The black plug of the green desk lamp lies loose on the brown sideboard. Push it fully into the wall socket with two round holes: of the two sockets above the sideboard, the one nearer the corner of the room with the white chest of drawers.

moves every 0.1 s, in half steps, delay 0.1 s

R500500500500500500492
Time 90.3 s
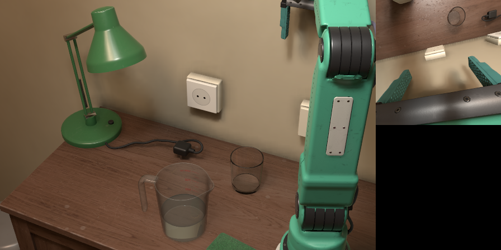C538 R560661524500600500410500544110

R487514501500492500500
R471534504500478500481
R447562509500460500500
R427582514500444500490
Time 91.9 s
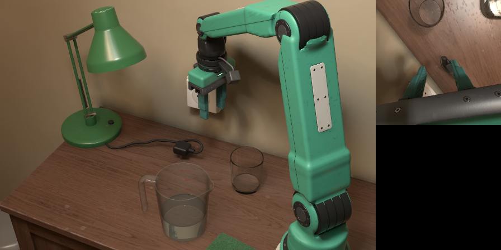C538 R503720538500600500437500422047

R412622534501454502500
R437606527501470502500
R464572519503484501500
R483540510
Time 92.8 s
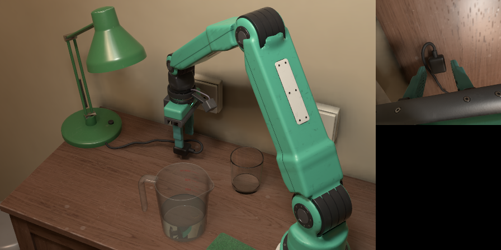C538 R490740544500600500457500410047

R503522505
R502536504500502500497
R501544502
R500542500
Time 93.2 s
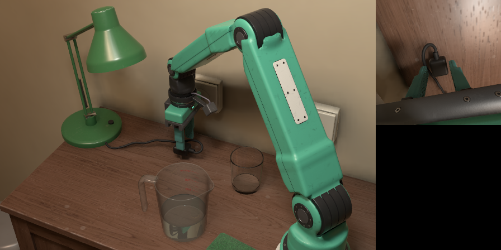C538 R490745544500600500456500410041

R502534499
R505520497
R509510496500500500497
R509502496500500500496
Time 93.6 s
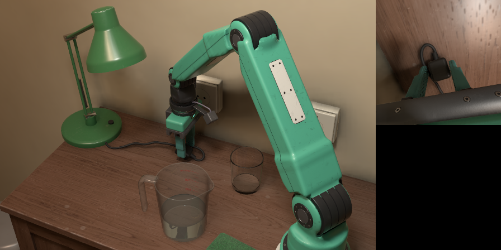C538 R491750544500600500456500410038

hold
R502500499500500500497
R499500498497502499500
R497502495490512493500
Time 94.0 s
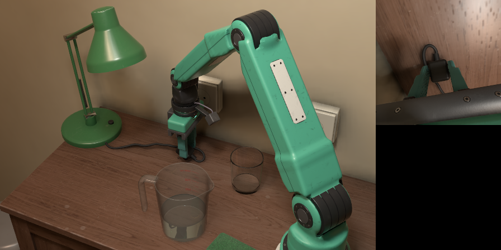C538 R491750544500600500456500410036

R495506489483522488500
R493508485478532481500
R493508481474536477496
R493506479471540471509
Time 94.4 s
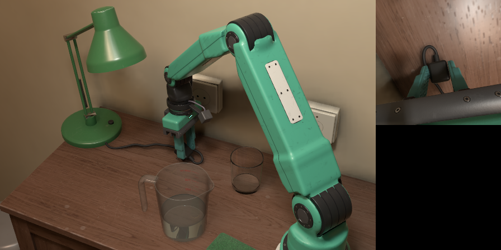C538 R490750542508599488442495419036

R494508478469540466500
R497510479467536462500
R498508481468532460500
R501506482468524460500
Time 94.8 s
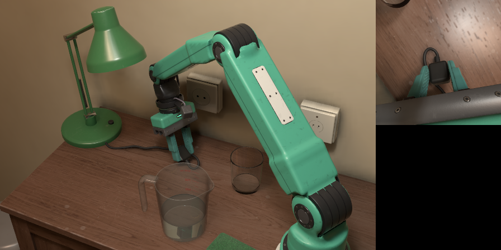C538 R489751539523592468425496434036

R503504483467518462500
R507504486466510465500
R508504488463506468500
R508504490464502470500
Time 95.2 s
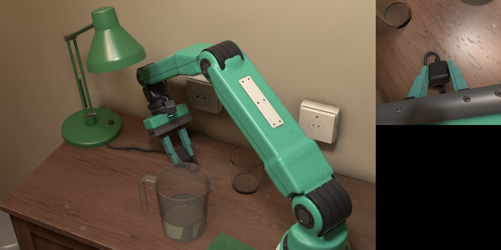C538 R489751537537577449420499441036

R508504490466502474500
R508504490469500477500
R508504490473500479500
hold
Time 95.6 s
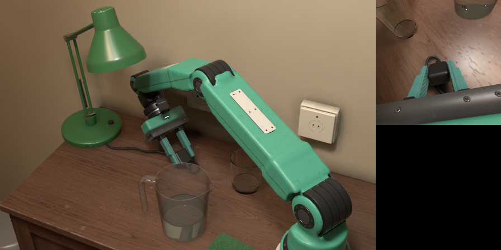C538 R490751535547561436419500441036

hold
R504502498497500497500
hold
hold
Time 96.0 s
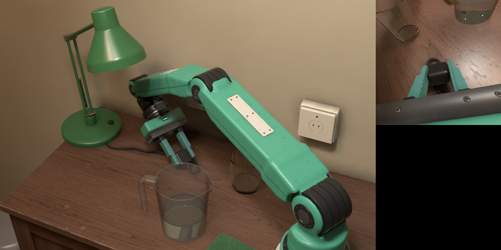C538 R490751535549557433419500441036

R504502498500500500490
R504498498
R504490498510502507500
R505482497521502512500
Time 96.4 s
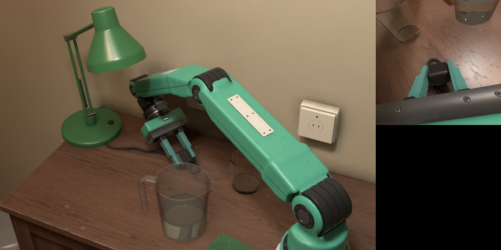C538 R490751535548558434419500441036

R505470497537506518500
R506460499547512520500
R506454504551518520500
R507452506550522519500
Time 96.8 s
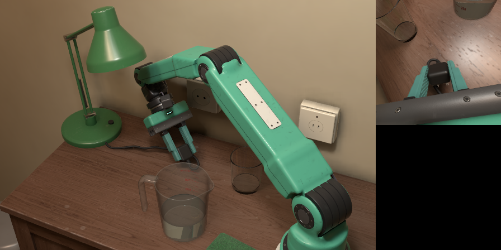C538 R491745535537578449416504446035

R507454506548528513500
R505454506545532512500
R506456508540536510500
R504458509536536507500
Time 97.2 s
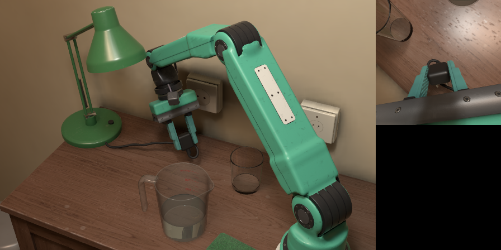C538 R491737537522592468408509462035

R504460509532538507500
R504462509529540506500
R505464511528540507500
R503466512523540507500
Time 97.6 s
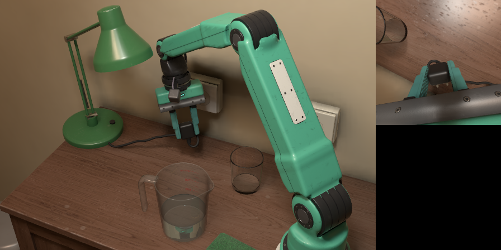C538 R492731539512598482402509485035

R504468514520540506500
R503472516519538507500
R507476519516536506500
R505478520514536507500
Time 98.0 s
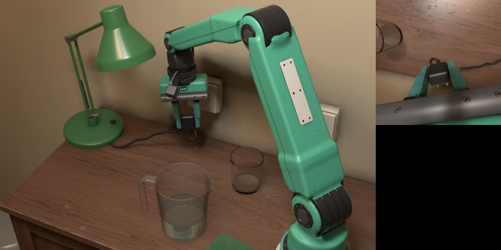C538 R493726542505600492401506509035

R506480522511534506500
R508484523511534504500
R509486524509532505500
R511488524506530504500
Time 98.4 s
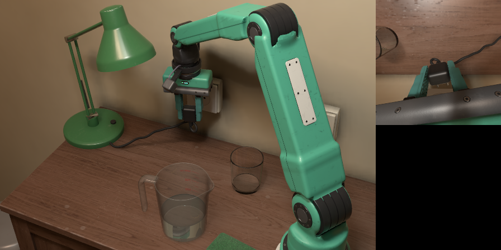C538 R494724546501600498405502530035

R511492524503526503500
R511494524503522501500
hold
R506498508500508500500
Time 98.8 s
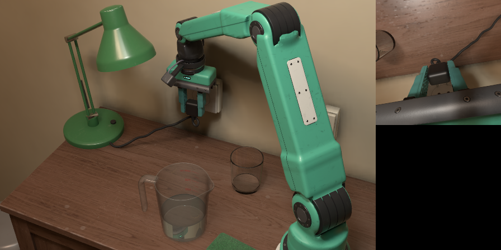C538 R496723550500600500410500543035

hold
hold
hold
R502496504
R504494509500500500500
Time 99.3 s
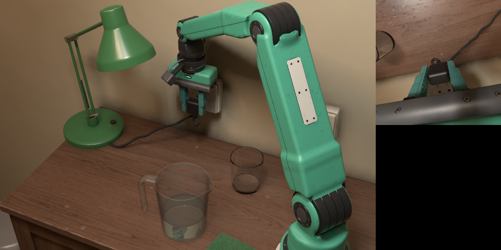C538 R496723550500600500410500544035

R506494513
R508496516
R510498517
R510500517
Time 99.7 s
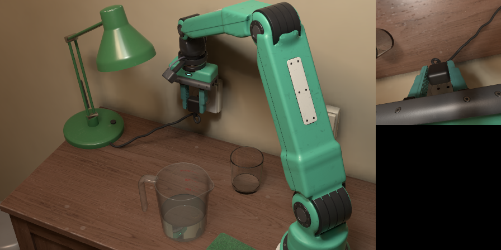C538 R497722552500600500410500544035

R509500514
hold
hold
hold
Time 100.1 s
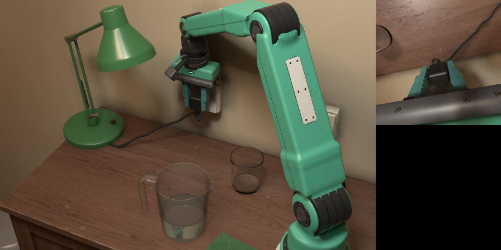C538 R498722554500600500410500544035

R506498508500500500500
R509500514
R510500517
R510500517
R509500516
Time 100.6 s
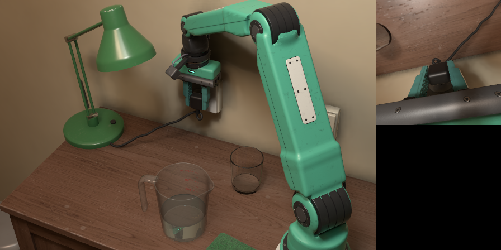C538 R499722556500600500410500544035

R509500516
R510500517
R510500517
R511500519
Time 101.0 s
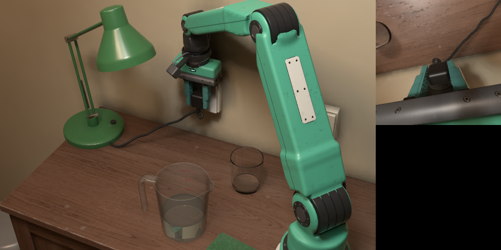C538 R499722557500600500410500544035

R510500517
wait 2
R506500508
R503500505
R501500502
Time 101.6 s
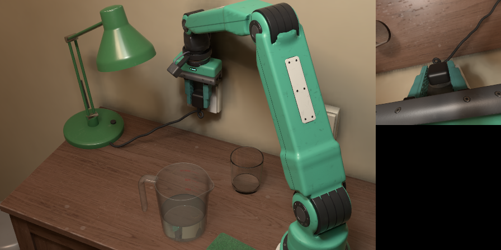C538 R499722557500600500410500544035

R500500500500500500517
hold
R500500500500500500500
hold
R497500495500500500512
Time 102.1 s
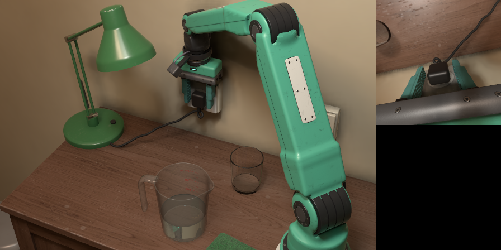C538 R499722557500600500410500544052

R491494476
R487488453500500500524
R493474426
R506462412500500500515
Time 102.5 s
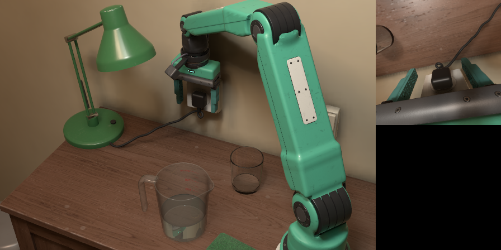C538 R498720550500600500410500544088

R517458417
R522462437
R516476464
hold
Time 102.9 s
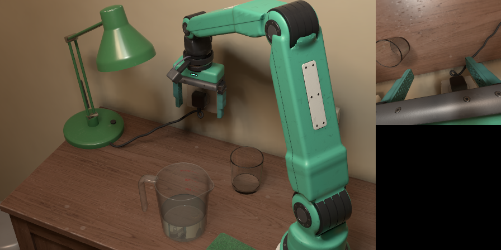C538 R501714538500600500410500544100

hold
hold
hold
hold
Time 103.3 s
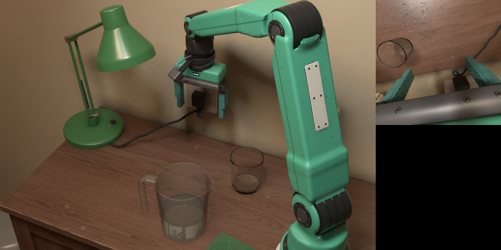C538 R501713538500600500410500544100

hold
hold
hold
hold
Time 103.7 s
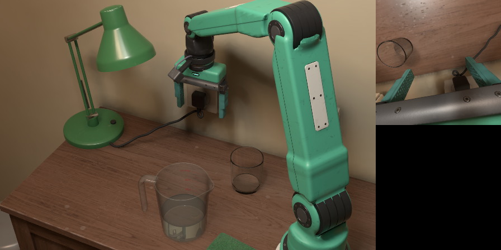C538 R501713538500600500410500544100

hold
hold
hold
hold
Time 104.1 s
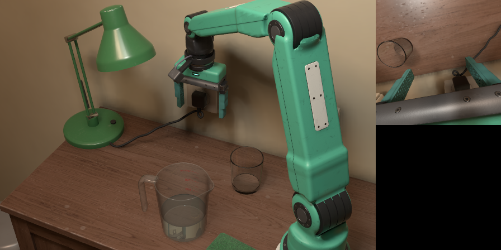C538 R501713538500600500410500544100

done
